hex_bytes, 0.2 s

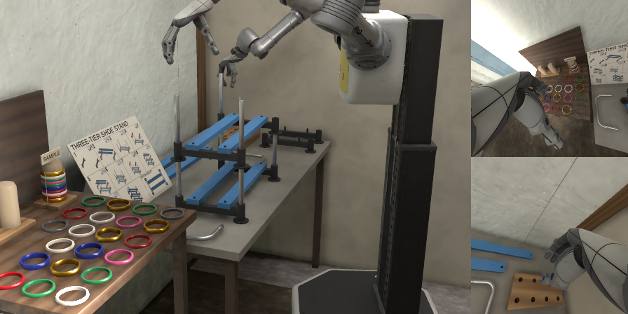R -33 510 2639, 1 100 -1, -72 1 69, 32, tips 15 27 134, 25 75 135, 7 75 135, -11 43 71. L -113 228 1587, 14 99 4, 96 -14 24, 104, tips 9 10 133, 25 -112 135, 6 -113 135, -11 -113 131. Base. Camera 809, 0 31 95, 100 0 0

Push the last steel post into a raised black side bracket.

60C91F8B28018019B5B188008008008008008008008008008008008008048017FF800800800000800800800800800800800800800800800800800800800
